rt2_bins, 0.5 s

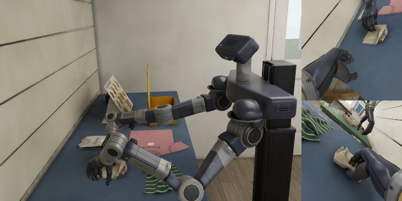R 634 -86 26, 1 29 -96, 4 96 29, 20, tips 15 29 124, 21 64 125, 4 64 125, -12 65 122, -28 67 110. L 631 190 102, 6 -7 -100, -70 71 -9, 40, tips 14 -20 124, 21 -74 125, 4 -75 125, -13 -75 122, -28 -77 109. Base. Camera 403 1216 728, 2 -96 -29, -100 -1 -4

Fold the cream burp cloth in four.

0 128 124 128 113 129 128 163 128 123 128 128 133 128 128 134 128 128 133 128 128 133 128 128 128 128 128 128 128 148 128 128 128 128 128 128 128 128 128 128 128 128 128 128 128 128 128 128
